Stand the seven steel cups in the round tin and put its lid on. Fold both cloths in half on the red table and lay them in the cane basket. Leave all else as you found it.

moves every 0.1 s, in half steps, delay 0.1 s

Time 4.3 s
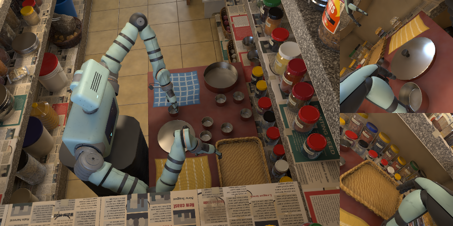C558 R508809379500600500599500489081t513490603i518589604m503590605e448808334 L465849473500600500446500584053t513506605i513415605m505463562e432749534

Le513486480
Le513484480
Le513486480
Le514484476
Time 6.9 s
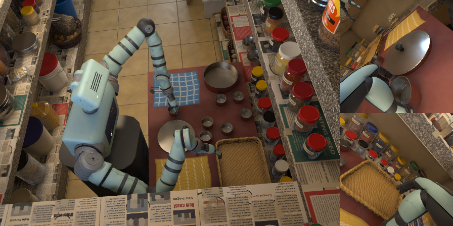C558 R508809379500600500599500489081t513490603i518589604m503590605e448808334 L465859473500600500446500584038t513496604i513427605m505463562e441751526

L498480499i500511500
L498452499t501488500i501511499m500500497
L500426500500496500500m500500497
L502406501500492500500
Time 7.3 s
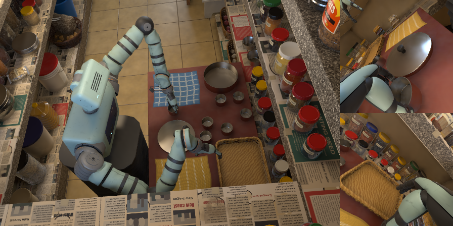C558 R508809380500600500599500489081t513490603i518589604m503590605e448808334 L465854473500600500446500584038t513497605i513429606m505463559e439747526

L505412505500484500500t500488500m500500497
L513438511502472500500
L519464516502466501500
L521476517500464500500m500500498
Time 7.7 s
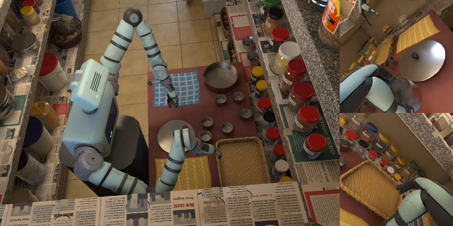C558 R508809379500600500599500489081t513490603i518589604m503590605e448808334 L467838475500600500436500577037t513496605i513429605m505463556e428733525

L521480517500462500500
L519480516502464500500e496480478
L517480516502464500500m500499499e494488491
L517480516500464498500e495492495
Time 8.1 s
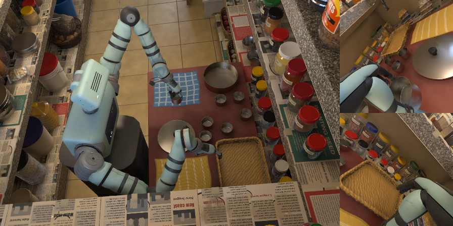C558 R508809379500600500599500489081t513490603i518589604m503590605e448808334 L472834479500600500417500556037t513496605i513429605m505463554e427727520

L517482516500464498500e495494495
L519482516502464500500e497496497
L519480516502462500500e497496497
L519480516500462500500e499496496
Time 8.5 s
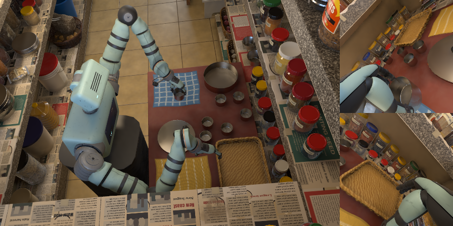C558 R508809379500600500599500489081t513490603i518589604m503590605e448809334 L476830483500600500405500531038t513496605i513429605m505462553e425726520

L514484515500468500500e501498496
L511486512500474500500e501498496
L506488507500482500500e503500497
Le503500497
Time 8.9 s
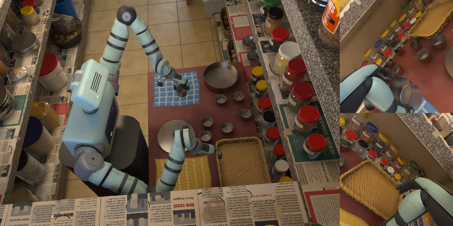C558 R508809379500600500599500489081t513490603i518589604m503590605e448808334 L480827486500600500400500507038t513496605i513429605m505462553e424725519

L498496500
hold
hold
L500496498e501510512
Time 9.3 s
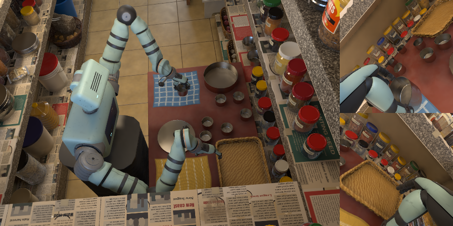C558 R508809379500600500599500489081t513490603i518589604m503590605e448808334 L481827486500600500400500504038t513496605i513429605m505462553e424725519

Le495528538
Le492546558
Le491556562
Le490560558
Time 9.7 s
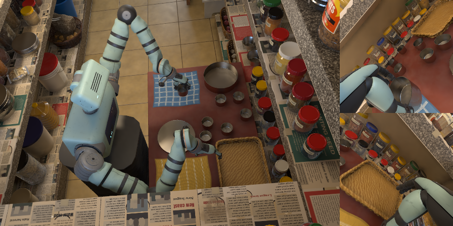C558 R508809379500600500599500489081t513490603i518589604m503590605e448808334 L481827486500600500400500504038t513496605i513429605m505462553e423730527

Le492558550
hold
Le500512508
hold
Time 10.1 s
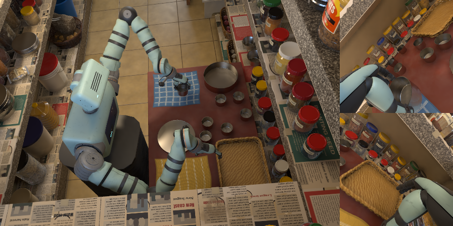C558 R508809380500600500599500489081t513490603i518589604m503590605e448808334 L481827486499600500400499504038t513496605i513429605m505462553e421741537

hold
hold
L498496500
L502490508500498498500
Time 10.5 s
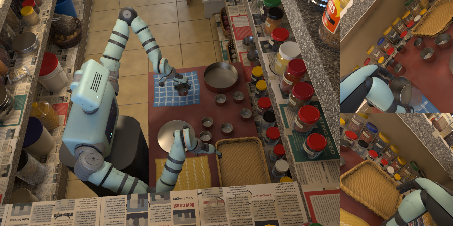C558 R508809379500600500599500489081t513490603i518589604m503590605e448808334 L481827486500600500400500504038t513496605i513429605m505462553e420742538

L515480525500496498500
L529468550502490500500
L544456582502484500500
L549452609500480500500
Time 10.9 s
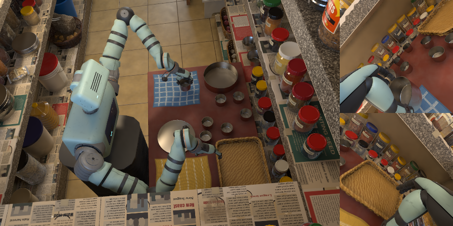C558 R508809379500600500599500489081t513490603i518589604m503590605e448808334 L486822495500600501400500499038t513496605i513429605m505462553e416744541

L538468608500482500500
L524490576502488500500e483562529
L516506547e494582526
L515516525502500500500e507614521
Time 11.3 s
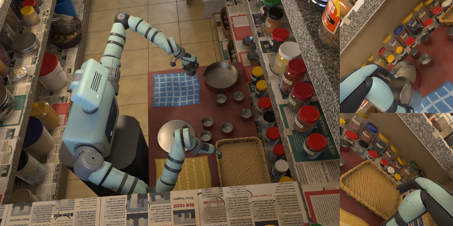C558 R508809380500600500599500489081t513490603i518589604m503590605e448809334 L494818514500600500401500488038t513496605i513429605m505462553e409759550

L517528508502506500500e513638511
L520538489500514500500e528638495
L523540469500518500500e536622480
L522536455501520498500e538604472
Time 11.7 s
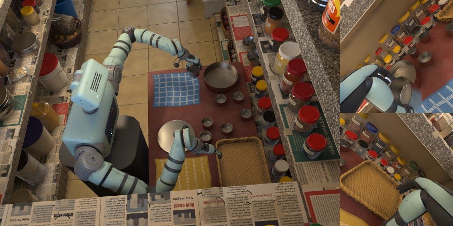C558 R508809380500600500599500489081t513490603i518589604m503590605e448809334 L499825515499600499400499495038t513496605i513429605m505462553e411786553

L519526452501520498500e534578471
L513516462500518500500e527552477
L504504476500510500500e515528486
hold
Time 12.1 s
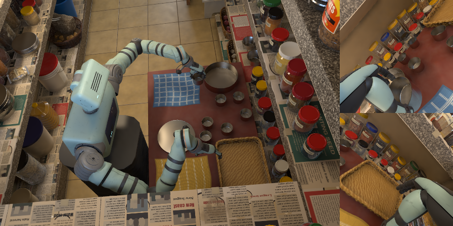C558 R508809379500600500599500489081t513490603i518589604m503590605e448809334 L503831506499600500400499509038t513496605i513429605m505462553e418803547

L498496499500500498500
hold
hold
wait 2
L495496497
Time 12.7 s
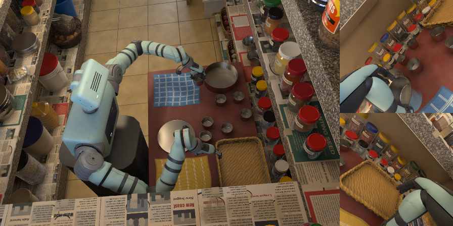C558 R508809380500600500599500489081t513490603i518589604m503590605e448809334 L503831506500600500400500509038t513496605i513429605m505462553e419805546

hold
hold
hold
L517502510500498500500
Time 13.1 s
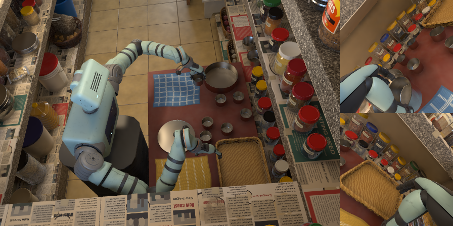C558 R508809380500600500599500489081t513490603i518589604m503590605e448809334 L503831505500600500400500509038t513496605i513429605m505462553e418805547

L539508525500496500500
L557516537500494500500
L567520543500492500500
L572520546502490500500
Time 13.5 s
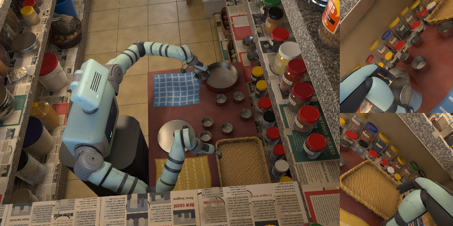C558 R508809380500600500599500489081t513490603i518589604m503590605e448809334 L511834510500600499400500507038t513496605i513429605m505462553e423807544

L574520547502490500500
L572520546501490498500
L569520544501492498500
L555514537501494498500
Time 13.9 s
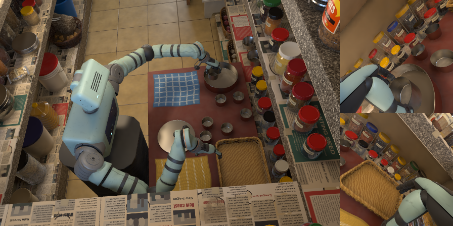C558 R508809380500600500599500489081t513490603i518589604m503590605e448809334 L527839521499600499400499499038t513496605i513429605m505462553e433809537

L539508525501494498500
L519502512
hold
L498496499
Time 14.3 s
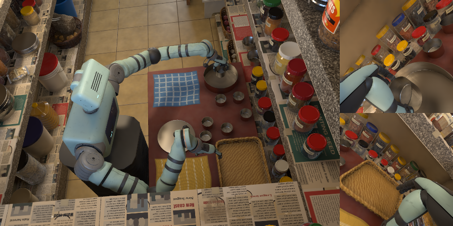C558 R508809380500600500599500489081t513490603i518589604m503590605e448809334 L537842527499600500400499496038t513496605i513429605m505462553e441809532

hold
L498500499
L500516500
L500532500
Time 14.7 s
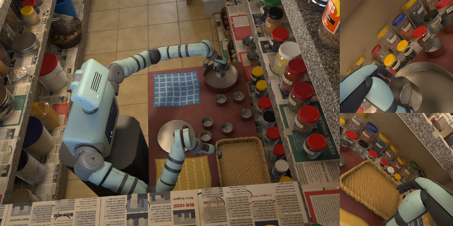C558 R508809380500600500599500489081t513490603i518589604m503590605e448809334 L537843527500600500400500496038t513496605i513429605m505462553e441809532

L498544500
L498548499
L498542499
L498534499
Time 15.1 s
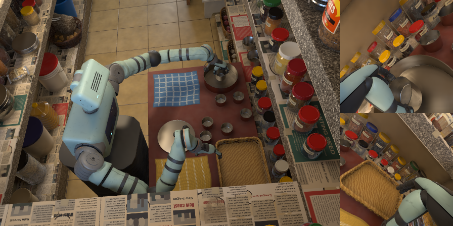C558 R508809380500600500599500489081t513490603i518589604m503590605e448809334 L537853527500600500400500496038t513496605i513429605m505462553e440813530

L497520497
hold
hold
hold
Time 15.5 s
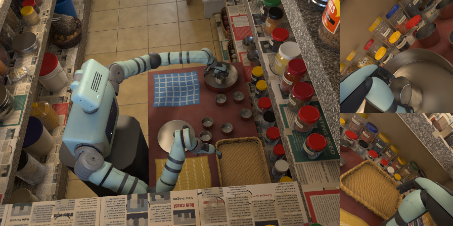C558 R508809380500600500599500489081t513490603i518589604m503590605e448809334 L537858527500600500400500496038t513496605i513429605m505462553e440815529

Lt501494500i500506500
Lt499500500i500501500
Lt500501500i500499500
Lt500502500i500498500
Lt500502500i500498500
Lt500503500i500497500
Lt500507500i500491500m500501503
Lt500505500m500501506
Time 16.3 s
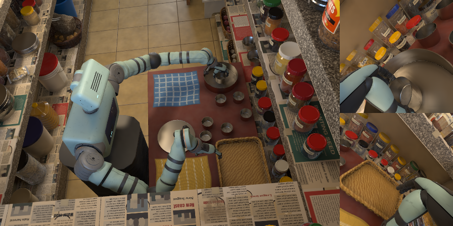C558 R508809380500600500599500489081t513490603i518589604m503590605e448809334 L537858527500600500400500496044t513500605i513425605m505462553e440815529

Lt500502500m500501506
Lm500500505
L498482499m500500504
L498460499
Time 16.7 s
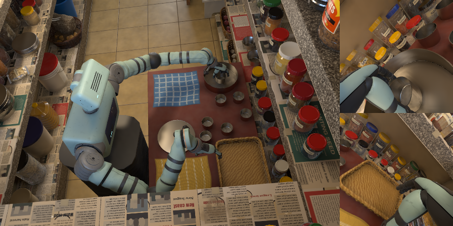C558 R508809380500600500599500489081t513490603i518589604m503590605e448809334 L537858527500600500400500496050t513504605i513417605m505463560e440815529

L491442490
L479430476500498500500m500500501
L467440459
L455464439500498500500
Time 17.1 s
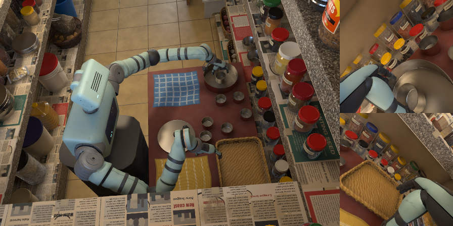C558 R508809380500600500599500489081t513490603i518589604m503590605e448809334 L535846524500600500400500495050t513503605i513417605m505464562e439811532

L449482429500498500500
L446492427500498500500e479518505
L451494436500498500500e484518500
L462494450498498500500
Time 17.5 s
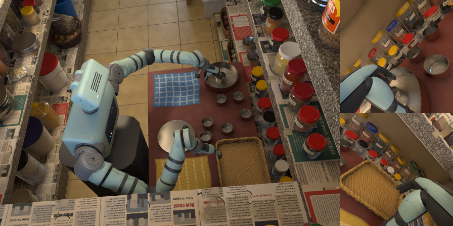C558 R508809380500600500599500489081t513490603i518589604m503590605e448809334 L524843510501600501400501493050t513503605i513417605m505464562e433813535

L475496467
L488498485
hold
hold
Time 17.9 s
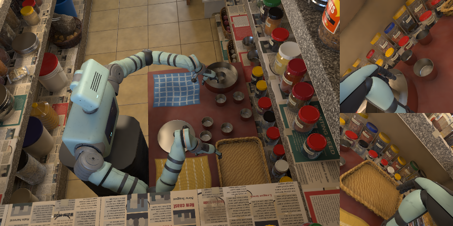C558 R508809380500600500599500489081t513490603i518589604m503590605e448809334 L520842504501600500400501492050t513503605i513417605m505464562e431815536

hold
B501500495
B506500481
B510501467
B512501461
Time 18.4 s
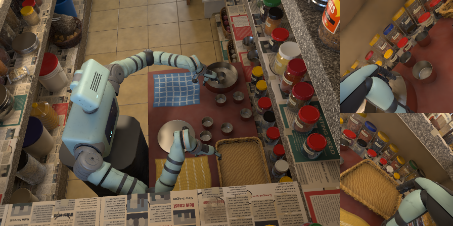C558 R507808377500600500599500487081t513490603i518589604m503590605e447809332 L522842501501600500400501495050t513503605i513417605m505464562e435815534

B510501467
B505501483
hold
hold
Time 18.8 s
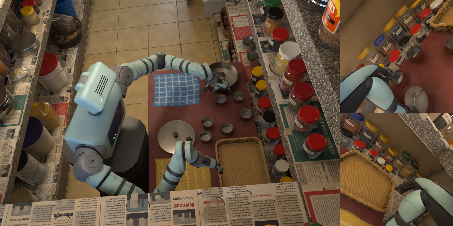C558 R508810364499600500598501478081t513490603i518589604m503590605e443809326 L534843486500600500400500504050t513503605i513417605m505464562e449815528

hold
hold
hold
hold
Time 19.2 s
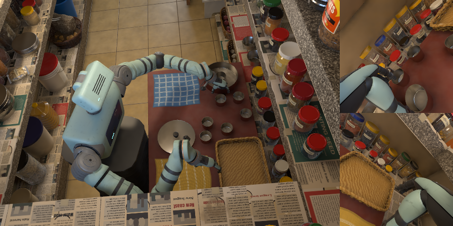C558 R506809365500600500598500478081t513490603i518589604m503590605e442809326 L533842487501600500400501504050t513503605i513417605m505464562e449815528

hold
hold
hold
L498514499t500503500i500498500
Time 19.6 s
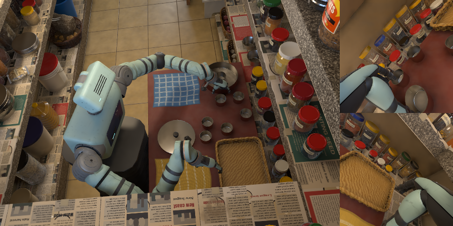C558 R507809364500600500598500478081t513490603i518589604m503590605e443809326 L533842487500600500400500504050t513503605i513417605m505464562e449815528

L499536496
L499552496
L498560499
L498552499
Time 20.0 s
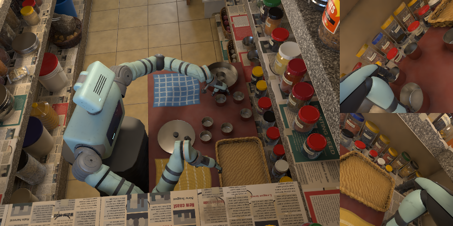C558 R507809364500600500598500478081t513490603i518589604m503590605e443809326 L533850486500600500400500504054t512506605i513415605m505464562e447818527

L498534499500500500500
L498516499
hold
hold
